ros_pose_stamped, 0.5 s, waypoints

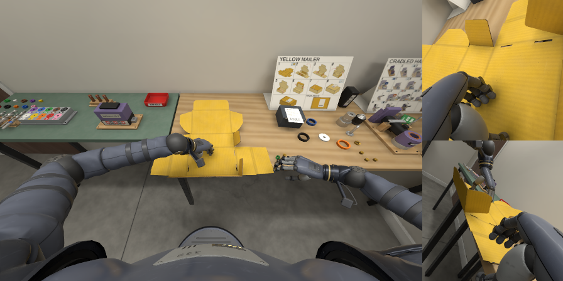R 381 -303 896, 20 49 -85, 36 77 53, 55, tips 15 14 125, 21 83 126, 4 84 125, -12 84 121, -27 83 111. L 470 34 877, 0 0 -100, -70 71 0, 55, tips 15 -13 124, 21 -84 125, 4 -83 125, -13 -85 122, -27 -85 111. Base. Head 0 52. Camera 123 0 1454, 62 0 -79, 0 -100 0
right_pose: {position: {x: 0.3809, y: -0.3030, z: 0.8963}, orientation: {x: 0.203, y: 0.940, z: 0.269, w: 0.049}}
right_gripper: {position: 0.0549}
right_thumb: {thumb_x: 0.0154, thumb_y: 0.0136, thumb_z: 0.1246}
right_index: {index_x: 0.0208, index_y: 0.0829, index_z: 0.1256}
right_middle: {middle_x: 0.0043, middle_y: 0.0842, middle_z: 0.1253}
right_ring: {ring_x: -0.0124, ring_y: 0.0836, ring_z: 0.1211}
right_little: {little_x: -0.0267, little_y: 0.0827, little_z: 0.1106}
left_pose: {position: {x: 0.4701, y: 0.0336, z: 0.8772}, orientation: {x: 0.379, y: -0.926, z: -0.002, w: 0.000}}
left_gripper: {position: 0.0553}
left_thumb: {thumb_x: 0.0150, thumb_y: -0.0132, thumb_z: 0.1244}
left_index: {index_x: 0.0206, index_y: -0.0837, index_z: 0.1251}
left_middle: {middle_x: 0.0037, middle_y: -0.0834, middle_z: 0.1247}
left_ring: {ring_x: -0.0126, ring_y: -0.0851, ring_z: 0.1217}
left_little: {little_x: -0.0270, little_y: -0.0845, little_z: 0.1105}
base: {forward: 0.0000, left: 0.0000, turn_left: 0.000}
head: {pan: 0.002, tilt: 0.909}

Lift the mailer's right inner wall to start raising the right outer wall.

right_pose: {position: {x: 0.3552, y: -0.3228, z: 0.8284}, orientation: {x: 0.198, y: 0.903, z: 0.373, w: 0.080}}
right_gripper: {position: 0.0512}
right_thumb: {thumb_x: 0.0154, thumb_y: 0.0133, thumb_z: 0.1247}
right_index: {index_x: 0.0208, index_y: 0.0798, index_z: 0.1256}
right_middle: {middle_x: 0.0043, middle_y: 0.0803, middle_z: 0.1253}
right_ring: {ring_x: -0.0125, ring_y: 0.0812, ring_z: 0.1211}
right_little: {little_x: -0.0276, little_y: 0.0829, little_z: 0.1091}
left_pose: {position: {x: 0.4674, y: 0.0359, z: 0.8662}, orientation: {x: 0.377, y: -0.926, z: -0.013, w: 0.004}}
left_gripper: {position: 0.0587}
left_thumb: {thumb_x: 0.0151, thumb_y: -0.0110, thumb_z: 0.1245}
left_index: {index_x: 0.0212, index_y: -0.0831, index_z: 0.1253}
left_middle: {middle_x: 0.0041, middle_y: -0.0839, middle_z: 0.1249}
left_ring: {ring_x: -0.0126, ring_y: -0.0856, ring_z: 0.1217}
left_little: {little_x: -0.0277, little_y: -0.0872, little_z: 0.1095}
